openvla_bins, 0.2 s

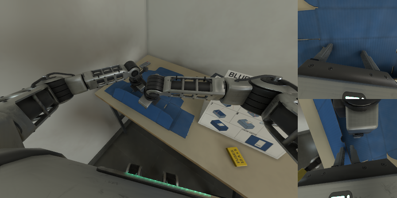R -8 11 534, -15 27 95, 60 -74 30, 18. L -40 -38 637, 19 47 86, 67 58 -46, 89. Base. Head 12 52. Camera 1292, 0 -62 -78

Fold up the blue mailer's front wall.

127 128 127 126 130 126 42 128 128 128 128 128 128 206 128 128 128 128 128
